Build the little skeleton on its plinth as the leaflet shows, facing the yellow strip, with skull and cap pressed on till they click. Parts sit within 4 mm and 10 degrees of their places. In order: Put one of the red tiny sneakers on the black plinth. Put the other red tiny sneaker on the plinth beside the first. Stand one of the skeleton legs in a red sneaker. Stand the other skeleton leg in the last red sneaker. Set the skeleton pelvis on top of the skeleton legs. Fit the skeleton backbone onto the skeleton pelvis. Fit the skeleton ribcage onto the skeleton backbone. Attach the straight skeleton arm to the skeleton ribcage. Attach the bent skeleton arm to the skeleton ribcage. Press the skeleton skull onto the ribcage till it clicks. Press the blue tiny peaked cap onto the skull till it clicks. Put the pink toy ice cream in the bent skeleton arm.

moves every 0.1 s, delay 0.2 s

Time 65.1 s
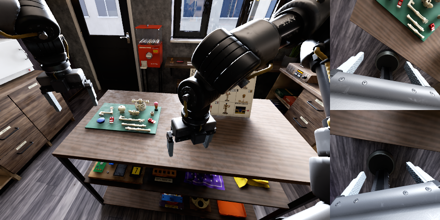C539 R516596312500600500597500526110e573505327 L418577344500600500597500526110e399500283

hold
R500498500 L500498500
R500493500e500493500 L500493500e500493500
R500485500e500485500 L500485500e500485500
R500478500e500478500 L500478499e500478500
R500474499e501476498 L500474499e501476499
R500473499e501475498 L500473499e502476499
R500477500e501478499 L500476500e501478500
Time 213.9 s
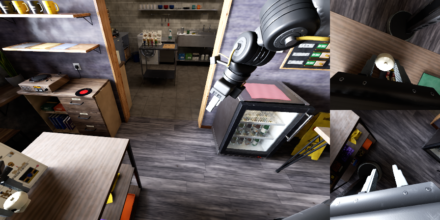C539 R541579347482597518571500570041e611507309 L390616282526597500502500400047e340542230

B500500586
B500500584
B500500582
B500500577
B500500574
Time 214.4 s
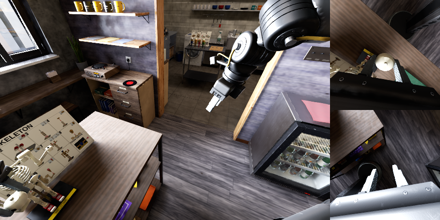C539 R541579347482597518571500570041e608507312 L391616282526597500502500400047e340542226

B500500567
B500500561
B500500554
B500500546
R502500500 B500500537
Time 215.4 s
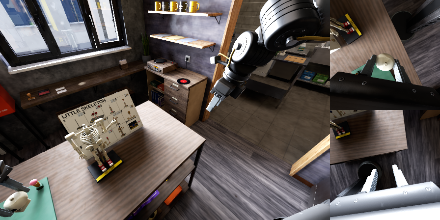C539 R542579347482597519571500570041e611507310 L391616283526597501502500400047e340542231

hold
L500500500
hold
hold
L500500500
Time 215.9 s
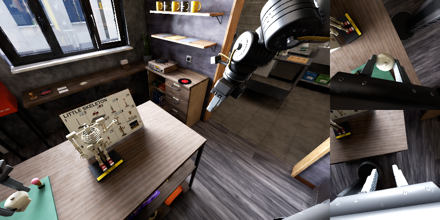C539 R542579347482597519571500570041e611507309 L391615283526597500502500400047e340542231

hold
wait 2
L503497507500498500500
L506492517500495500500
L512484534500489501500
L517477549500484501500
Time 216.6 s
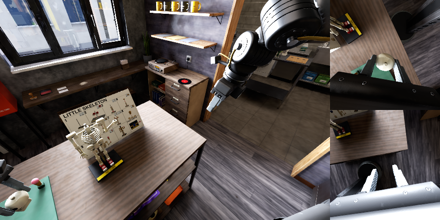C539 R542579347482597519571500570041e612507309 L392615285526597501504500400047e341540234

L520471558500479502500
L521469559500476501500e524473544
L521468559501474501500e527473542
L519469558502473500500e528477539
L520470558502475500500e533472537
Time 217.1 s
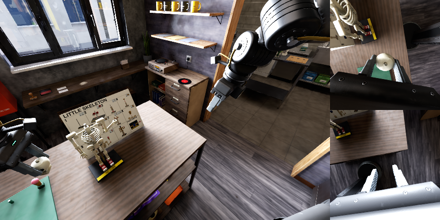C539 R542579347482597518571500570041e611507309 L400602310522597508537499407047e351528256

L519473557502477499500e535474535
L517480552502482499500e533482532
L515488543502487499500
L510497532501493500500
L506504523501496500500
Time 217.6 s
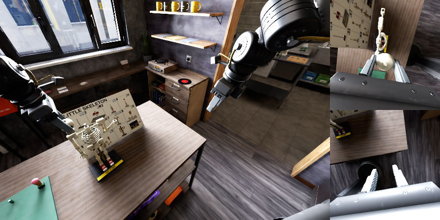C539 R542579347482597518571500570041e611507309 L411589340518597519571500430047e368518273

L503510514
L501512507
L501509502
L500506500
L500503500
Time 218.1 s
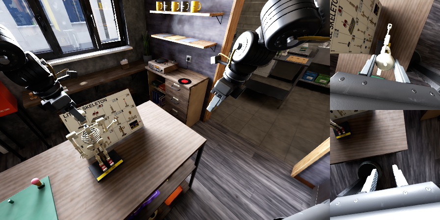C539 R542579347482597519571500570041e611507309 L413592347517597520573501432047e372520279

hold
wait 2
L500500499
L500501499499501499500
L500502500
L500502500
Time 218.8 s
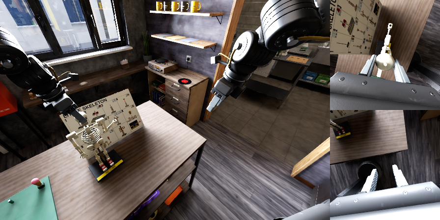C539 R542579347482597518571500570041e611507309 L413594347517596520573501432047e372521279

L500502500
L500502499
L500503499
L500503500
L500503500
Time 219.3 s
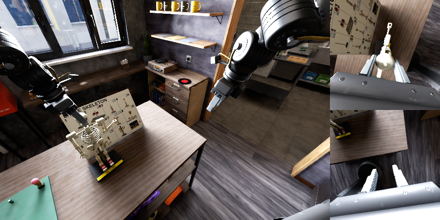C539 R542579347482597518571500570041e611507309 L413595347518597519573500431047e371522280

L500504500
L500505500
L500506500
L500505499
L500503499
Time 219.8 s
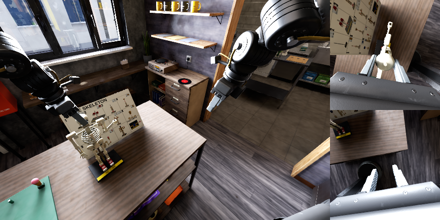C539 R542579347482597518571500570041e611507309 L413597348518597519573500431047e371524280

L500501500
hold
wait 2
L500501500
L500503500
L500504499
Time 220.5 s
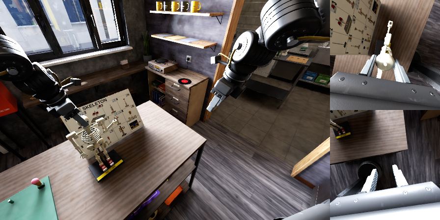C539 R542579347482597519571500570041e611507309 L413599348518597519573500431047e371524281

L500505499
L500507499
L500509500
L500510500
L500512500
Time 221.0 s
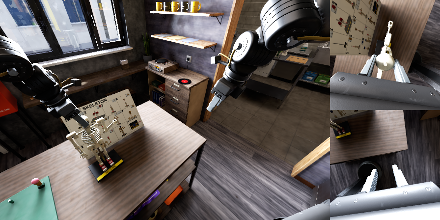C539 R542579347481596519571500570041e611507310 L413599348518596520573501432047e370525281

L500513500
L500501501500500500500
L500501500499500500500
hold
hold
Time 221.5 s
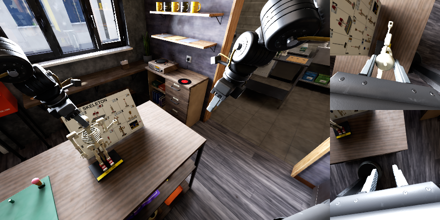C539 R542579347482597518571500570041e611507309 L413599348518596520573500432047e370525280

hold
hold
L500499499499500500500
L500497499
L500496499
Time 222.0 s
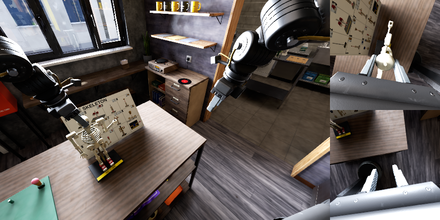C539 R542579347482597519571500570041e611507309 L413599348518596520573500432047e370525281

hold
hold
L500499499500500500500
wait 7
L500498499500500500510
L500495499500500500508
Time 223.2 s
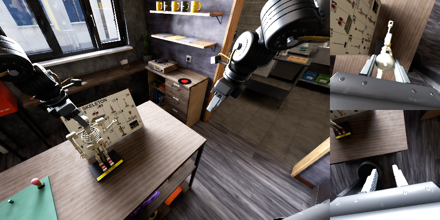C539 R542579347482597518571500570041e611507309 L413599347518597519573500432047e371525280

L498485497
L496476495
L494467493
L494465493
L495471494e503479489
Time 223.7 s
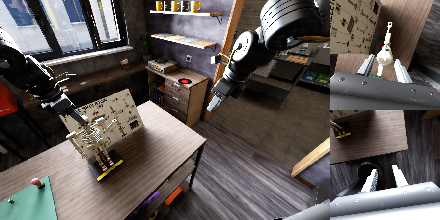C539 R542579347482597518571500570041e611507309 L412590346518597519573500431055e371520278

L496482496e505480491
L498491498e504487494
hold
hold
hold
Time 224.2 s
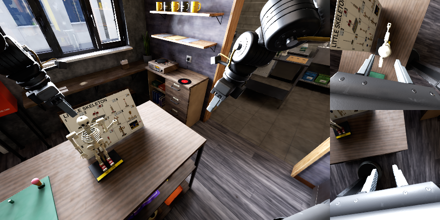C539 R542579347481597518571500570041e611507309 L410581344518597519573500432055e372513274

L500499500
R500495499e500495500 L500495499e500495500
R500487500e500487500 L500486499e500487500
R500478500e500480500 L500478500e500480500
R500474499e500476499 L500474500e501476500
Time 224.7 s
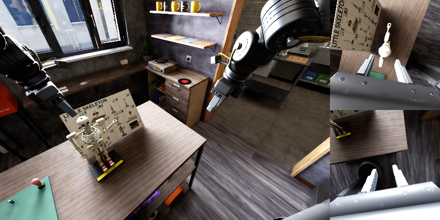C539 R542578347482597518571500570041e611507309 L410581344518597519573500432055e372513274

R500474499e500476499 L500474499e501475500
R500478500e500478500 L500478499e500478500
R500484500e500481502 L500485500e499482501
L500494501
hold
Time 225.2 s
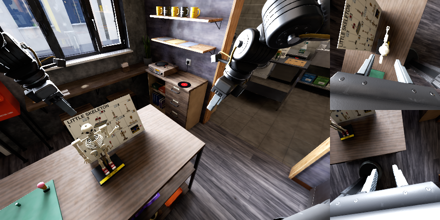C539 R542578347482597519571500570041e611507309 L410581344518597519573500432055e372513274

hold
hold
hold
L496504494499499500509
L489511488499498500500
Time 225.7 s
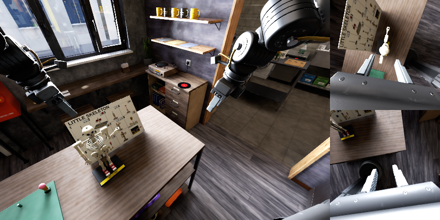C539 R542579347482597518571500570041e611507309 L410581344518597519573500432055e372513274

L477521477497496500500
L468529467496494500500
L462535461495493500500
L461535459494492500500e470520470
L460535458493491500500e473519470
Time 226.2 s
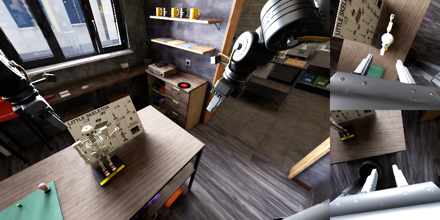C539 R542579347481597518571500570041e611507309 L398593332516597515578497438064e360520265

L461535458493491500500e475521470
L462535459493490501500e477522470
L461536458492490501500e480522471
L460535458492489502500e483520472
L460534458492489502500
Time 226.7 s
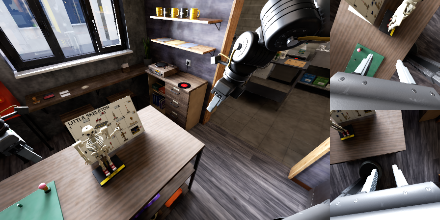C539 R542579347481597518571500570041e611507309 L376613308514599505588490454064e347531249

L460534458493489502500
L460534458493489502500
L461535458492488503500
L461535459492488503500
L461534459493489503500e494517478
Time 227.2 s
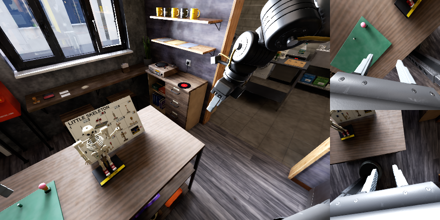C539 R542579347481597519571500570041e611507309 L357629289510599495596489473064e340543235

L460535459493489504500e495514479
L460535459493489504500
L461535459493490504500
L461536459494490504500
L462536460495491504500e498523487
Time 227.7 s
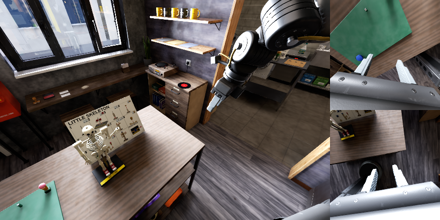C539 R542579347481597519571500570041e611507309 L336647268507598484599492493064e338551225

L462537460495491504500e498523490
L462538460495492504500e500523494
L464539462496493504500e500523499
L465540463497494503500e501526501
L470539469498497502500e503525505
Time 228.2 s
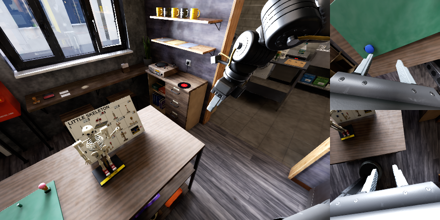C539 R542578347481596519571500570041e611507309 L315669245504597475599498510064e338563222

L476536475
L485528485
L492518492501500501500
L497509498
hold
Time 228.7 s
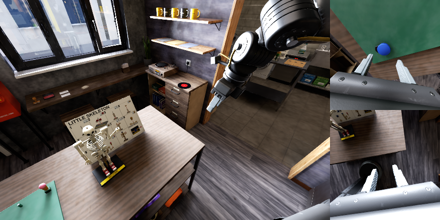C539 R542579347482597518571500570041e612507309 L306684235503597474599500512064e339574225

L501500501
hold
hold
L500504500
L500510500500501500500
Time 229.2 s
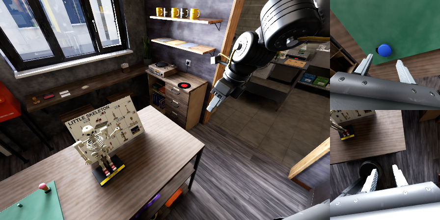C539 R542579347482597519571500570041e611507309 L306684235503597475599500512064e339574225

L500518499500502500500
L499522499500502500500
L499521498
L500517499
L500511499
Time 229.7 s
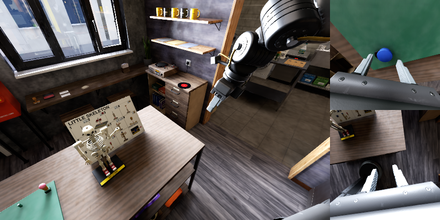C539 R542579347482597519571500570041e611507309 L305693235503597474600500510064e341581229

L500507499
hold
hold
hold
L500500500500500500460
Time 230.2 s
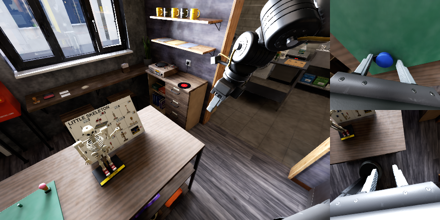C539 R542579347482597519571500570041e611507309 L305696235503597475600500510064e342584230

L500500500500500501460
L500500500500500501460
L500498500500500500460
L500493500500500500460
L500486499500500500490
L500480499500500500490
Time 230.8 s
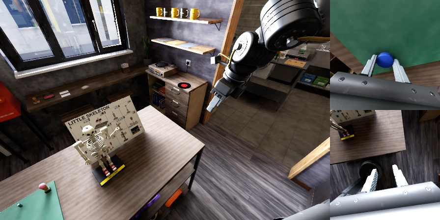C539 R542579347482597519571500570041e611507309 L305695235502597474600501510044e341583230

L500478500500500500490
L500482500
L501488500
L500494499
hold
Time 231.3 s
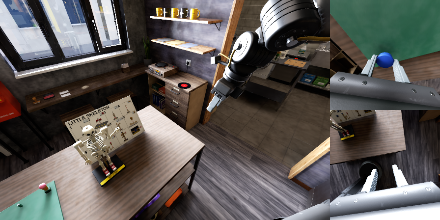C539 R542579347482597519571500570041e611507309 L305686234502597475600501510044e339576225

L500500500
hold
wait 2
L504493504500504499500
L509486509501509497500
L517477518502517494500
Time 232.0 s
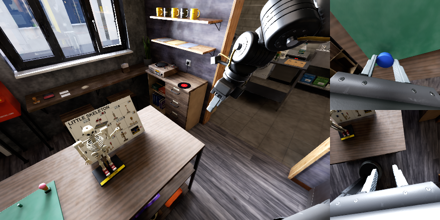C539 R542579347482597519571500570041e611507309 L305686234502597474600501509044e339575224

L523470524503524492500e497477493
L527468528503529491500e498480494
L527470528503531491500e499484496
L526473527503531491500
L525474527504532491500
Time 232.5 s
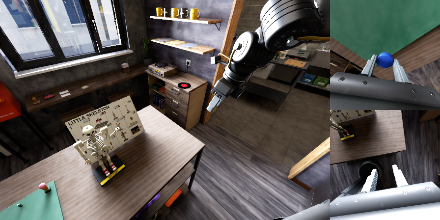C539 R542579347482597518571500570041e611507309 L317671247504597478593489466044e337565220

L524477525504531491500
L524478524504532492500
L523479524504531492500
L523478524504532492500
L522480523504531493500
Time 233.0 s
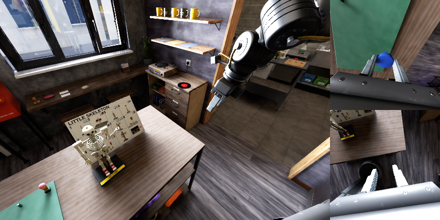C539 R542579347482597519571500570041e611507309 L328660258506598482562482424044e338561222

L522481523505531493500e501491509
L521481523506531493500e501488509
L521481522506531493500e501490509
L521481521505532494500
L521482521505532494500
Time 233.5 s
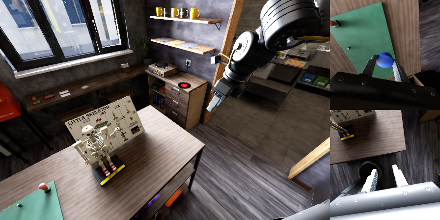C539 R542579347482597518571500570041e611507309 L341648271510599486503486401044e338556226

L521482522506531494500
L521483523506531494500e502486513
L520483522506532495500e503484515
L521482522507532495500e504485515
L521483521507531495500
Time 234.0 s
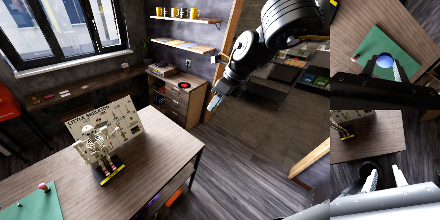C539 R542578347482597519571500570041e611507309 L350640281513599489453496412044e339550233

L521483521507531495500
L521483522507531496500
L521482523507532496500
L521483522507531497500
L522482523508531497500
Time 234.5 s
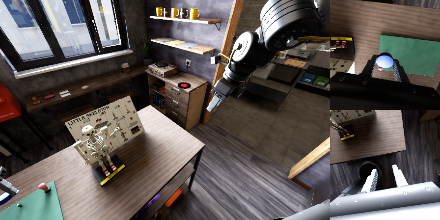C539 R542579347482597519571500570041e611507309 L361632293515599494413510451044e341545241

L522483523508531497500e507485515
L522483523508532497500
L523482524508532497500
L524482524508531497500
L524482525509531498500
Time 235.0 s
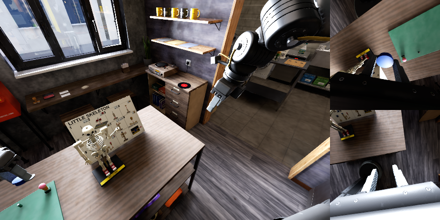C539 R542579347482597519571500570041e611507309 L372623304518598498402518508044e346539250

L524482526509531498500
L526481527509531498500
L527481528509531499500
L529480530510532499500
L530479532510532499500e521483525
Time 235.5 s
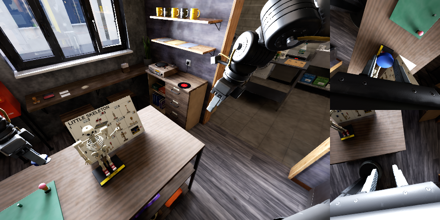C539 R542579347482597519571500570041e611507309 L385613318522598502422516561044e352533260

L533479534510531500500e525480526
L534479536510529500500
L534482535507521500500
L531485532504512500500
L525491526
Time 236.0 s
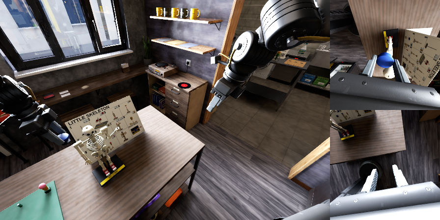C539 R542579347482597519571500570041e611507309 L403602337524597506468502595044e365524274

L519496520501501500500
L513501514
L508505509
L504507504e501509506
L501506501e498508503
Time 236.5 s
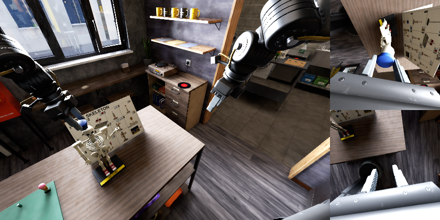C539 R542579347482597519571500570041e611507309 L412600346524597506472501596044e375523283

hold
hold
hold
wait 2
R500500500 L500501500
L500502501499500500500
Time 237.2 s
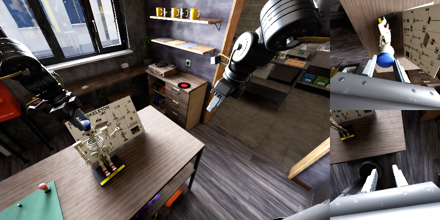C539 R542579347482597519571500570041e611507309 L413602347524597506472501596044e374525284

L500502501
L500502501499500499500
L500502500
L500503500
L499503500
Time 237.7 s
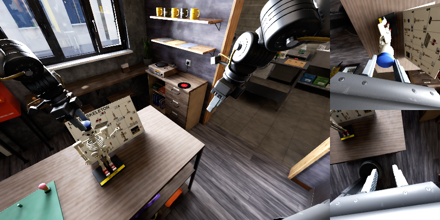C539 R542579347482597518571500570041e611507309 L413603347525597505472502596044e375526285

hold
L500502499
L501503499
hold
L500501500
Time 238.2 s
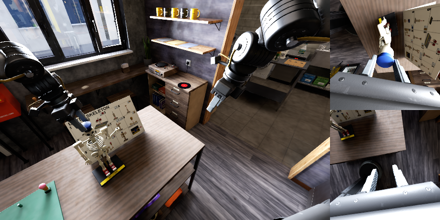C539 R542579347482597518571500570041e611507309 L413605347525597505472502596044e374527285

hold
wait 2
L500501500
L500503500
L500504500
L500505499
